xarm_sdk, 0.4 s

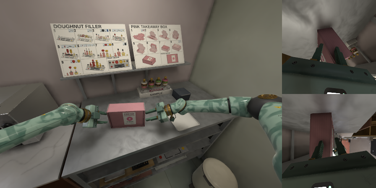R 520 -191 102, 35 81 -46, -93 27 -23, 38. L 577 60 112, 36 -58 -73, 80 -20 56, 38. Base. Head -18 35. Camera 148 -27 556, 78 -25 -57, -31 -95 0
right.set_servo_cartesian([520.4, -191.1, 102.3, -153.7, 59.0, -83.4])
right.set_gripper_position(294)
left.set_servo_cartesian([576.8, 60.0, 112.1, 142.5, 23.0, 59.0])
left.set_gripper_position(294)
base.move(0.0, 0.0, 0.0)
head.move(-18.1, 35.1)

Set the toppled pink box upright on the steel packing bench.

right.set_servo_cartesian([524.5, -170.7, 100.4, -179.8, 61.6, -98.4])
left.set_servo_cartesian([550.1, 77.7, 111.3, 156.5, 26.3, 71.0])
base.move(-0.1, 0.0, 0.0)
